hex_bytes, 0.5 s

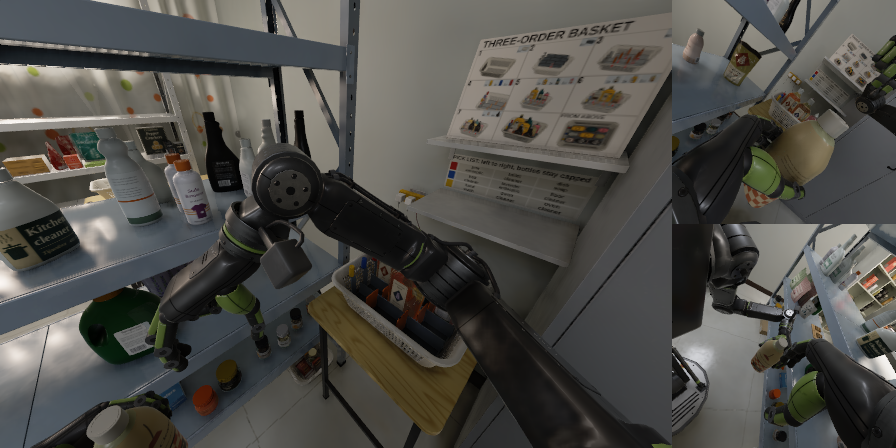R -145 269 170, 0 100 -1, -94 -1 -35, 71, tips 15 4 124, 24 90 125, 7 89 125, -10 40 66, -22 39 60. L -292 453 125, 97 23 -11, -11 1 -99, 72, tips 15 -1 126, 21 -87 126, 4 -90 126, -13 -88 121, -27 -86 110. Base. Head -7 30. Camera 1434, 0 50 87, 100 0 0

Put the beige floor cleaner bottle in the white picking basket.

8018027F97FB80081C42F8008008008008008008008008008008008008008008008D95ABC4941A7EF8E96677F880E800800800800800800800800800800800800800800800800800800
